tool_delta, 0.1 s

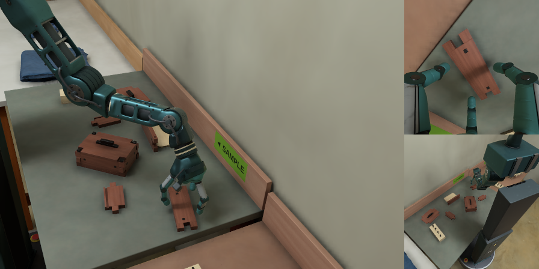R 12 821 867, 0 100 0, -68 0 73, 95, tips 0 -56 153, 48 28 153, -48 28 153. Base. Camera 860, 4 56 82, 100 -7 0

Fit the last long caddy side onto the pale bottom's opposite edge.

R500500514500500500501t500500500i500499500m500500500 B500500500
